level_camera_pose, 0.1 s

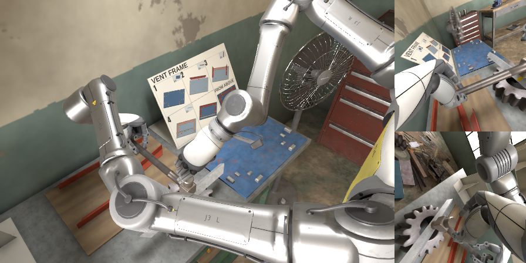R -19 604 491, -32 91 28, -66 0 -75, 29, tips 13 19 134, 17 81 136, 7 47 80, -11 44 71. L -177 656 634, 19 97 -17, -66 0 -75, 6, tips 16 -33 134, 17 -64 135, 7 -48 68, -11 -46 60. Base. Camera 834, 0 68 73, 100 0 0
R495651373468591528434500425029t500500500i500500500m500500500r500500500 L456664408519597483434500425006t500500500i500500500m500500500r500500500 B500500500

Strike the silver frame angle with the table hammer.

R495657372468591528434500425023t501503500i500495500r500500499 L456664408519597483434500425000t504460481i508536479
